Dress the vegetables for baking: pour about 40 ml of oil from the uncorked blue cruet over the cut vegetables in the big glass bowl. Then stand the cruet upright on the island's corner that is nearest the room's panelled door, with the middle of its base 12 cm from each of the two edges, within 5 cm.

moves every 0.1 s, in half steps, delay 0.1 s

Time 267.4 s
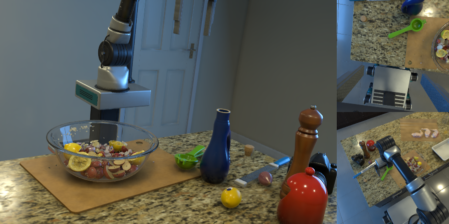C515 R525521594500600500421500439128e468470658

hold
R503502497498502499500
R506506493496504499500
R513516485492508500500
R522526473485512500500
R533540459477518500500
R544552450471524498500
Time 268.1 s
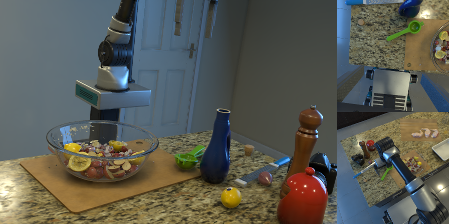C515 R527524592500600496419498442128e468470658

R550560444468528497500
R555564439466530496500
R557566439466530496500
R557566439463530498497
R557568439463530498500
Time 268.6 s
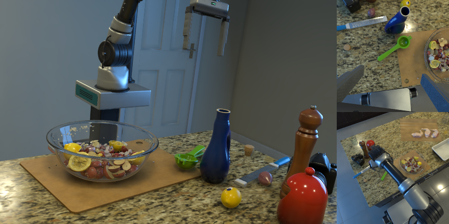C515 R538537579498596472408487463128e475472657

R556568441463530498492
R556568441464530496500
R555568445464530496493
R552566444464530496500
R549566445463530498493
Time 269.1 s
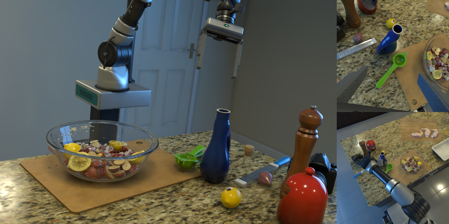C515 R550551567490586450402482488113e488478654

R547564447463530498500
R544562448463530498494
R539558451463530498500
R532556453463530498496
R526554453463530498500
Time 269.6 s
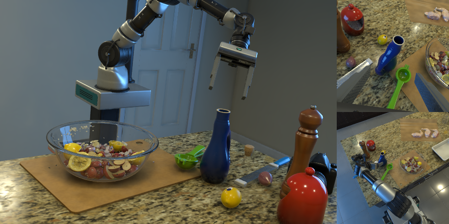C515 R559564556478572434402484515096e507491652

R521552456463530498500
R514546458463530498500
R507542460463530498500
R502534465465528498500
R496528472469524499500
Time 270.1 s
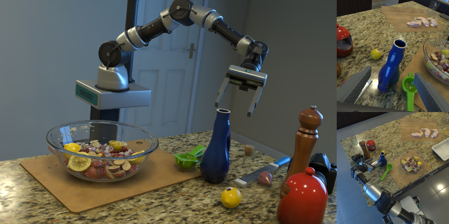C515 R562575548463554424409493540096e523510651

R493520479475518499500
R492514485484512499500
R496508493490508499500
hold
hold
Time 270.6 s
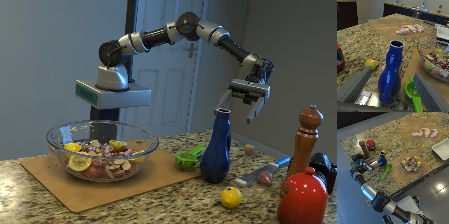C515 R561578544454543422414500550096e528519650

hold
R499502498
R496504493
R488508484
R478516467
R468522451500500500495
